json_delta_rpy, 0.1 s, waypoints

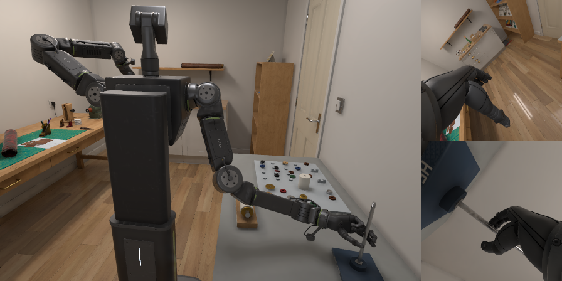R -185 -727 116, -93 -38 0, 38 -92 6, 30, tips 13 18 104, 20 60 105, 5 60 105, -8 34 55, -18 33 50. L 442 265 485, 0 0 -100, -100 0 0, 81, tips 13 10 103, 18 -89 104, 3 -89 105, -11 -90 102, -24 -88 86. Base. Camera -825 -333 626, 94 12 -31, 13 -99 2

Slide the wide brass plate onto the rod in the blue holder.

{"right": {"position": {"x": 19.7, "y": 7.9, "z": 2.8}, "rotation": {"roll": 0.0, "pitch": 0.1, "yaw": 0.0}, "grip": 0.36, "thumb": {"thumb_x": -0.5, "thumb_y": -0.3, "thumb_z": 0.4}, "index": {"index_x": -0.3, "index_y": -0.2, "index_z": -0.2}, "middle": {"middle_x": -0.2, "middle_y": -0.6, "middle_z": -0.1}, "ring": {"ring_x": 0.0, "ring_y": -0.4, "ring_z": -0.3}, "little": {"little_x": 0.1, "little_y": 0.0, "little_z": 0.1}}, "left": {"position": {"x": 0.3, "y": 0.4, "z": -0.2}}, "base": {"forward": -0.9, "left": 0.0, "turn_left": 0.0}}
